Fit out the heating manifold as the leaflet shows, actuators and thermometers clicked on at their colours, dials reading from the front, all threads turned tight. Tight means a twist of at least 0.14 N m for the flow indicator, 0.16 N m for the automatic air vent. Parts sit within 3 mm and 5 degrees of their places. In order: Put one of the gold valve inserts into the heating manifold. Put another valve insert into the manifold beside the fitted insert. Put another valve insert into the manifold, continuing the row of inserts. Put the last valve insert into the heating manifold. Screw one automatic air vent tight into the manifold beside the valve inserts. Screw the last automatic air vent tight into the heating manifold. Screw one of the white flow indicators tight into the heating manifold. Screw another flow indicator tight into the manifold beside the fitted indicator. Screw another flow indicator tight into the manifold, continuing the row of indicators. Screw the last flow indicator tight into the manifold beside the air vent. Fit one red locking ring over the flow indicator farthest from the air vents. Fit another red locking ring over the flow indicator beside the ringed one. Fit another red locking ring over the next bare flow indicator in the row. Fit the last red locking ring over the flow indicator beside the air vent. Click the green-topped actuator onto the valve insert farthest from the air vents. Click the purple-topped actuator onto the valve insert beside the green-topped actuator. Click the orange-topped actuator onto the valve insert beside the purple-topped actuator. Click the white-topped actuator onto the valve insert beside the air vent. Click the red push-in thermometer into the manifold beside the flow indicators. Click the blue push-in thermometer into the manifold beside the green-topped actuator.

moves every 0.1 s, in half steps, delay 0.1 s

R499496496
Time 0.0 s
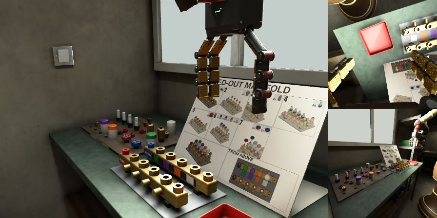C514 R525525361500600499465501594132e481404281

B500502500
B501508500
B503516500
B504525500
B505533500
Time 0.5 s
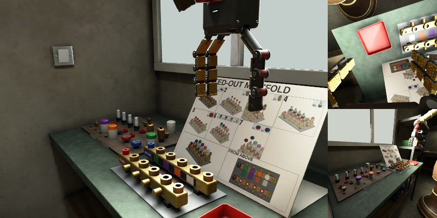C514 R525525363500600500465500594132e480404284

B506540500
B507546500
B507551500
R499496496 B508556500
B508560500
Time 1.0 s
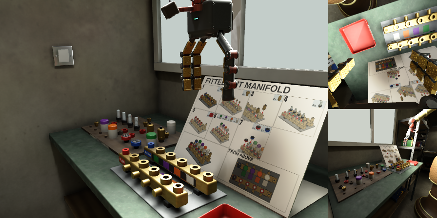C514 R519525388500600499465501594132e475404306

B509562500
B509563500
B509564500
B509563500
B509561500
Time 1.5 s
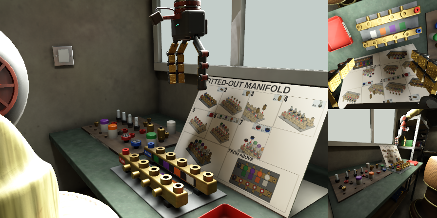C514 R512525421500600499465501594132e468404338

B509557501
B508553500
B507548500
B506542500
B505534500
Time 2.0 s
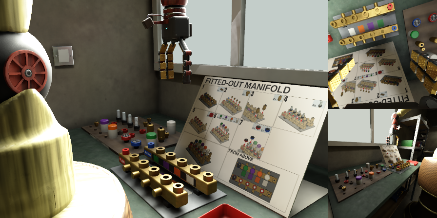C514 R506525449500600499465501594132e461404366

B504527500
B502519500
B501511500
hold
hold
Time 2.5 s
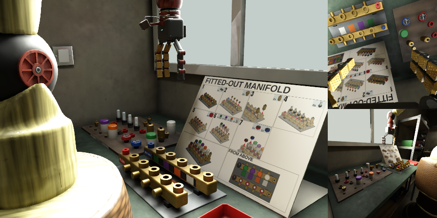C514 R503525460500600499465501594132e458404379

hold
hold
hold
E493502
R499496496 E470507
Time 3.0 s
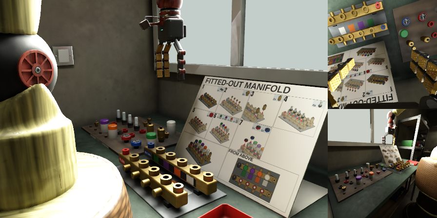C514 R503525459500600499465501594132e459404379

E439514
E412520
E402522
E415519
E445512
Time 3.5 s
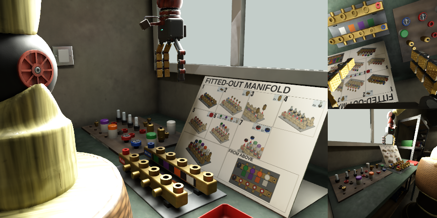C514 R503525459500600499465501594132e459404379

hold
hold
hold
hold
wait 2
R497486503
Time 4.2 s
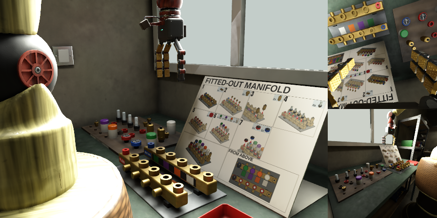C514 R503525459500600499465501594132e459404379

R493478513500500500460
R485486541500500500460
R476504569500500500460
R468526595
R465542606
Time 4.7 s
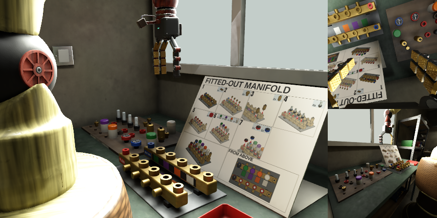C514 R500524470500600499465501594131e459406385

R465552606503500500460
R465554603503500500460
R463554602503500500460
R465554603504500501460
R465556603504500501460
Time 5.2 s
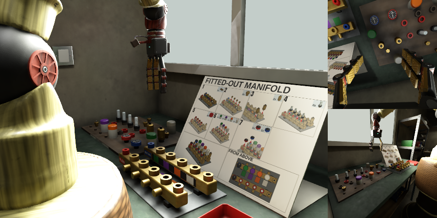C514 R491539499500600498465502594093e461419409

R466558605503500500460
R463558605504500499460
R465558603504500499464
R466560602
R468564598
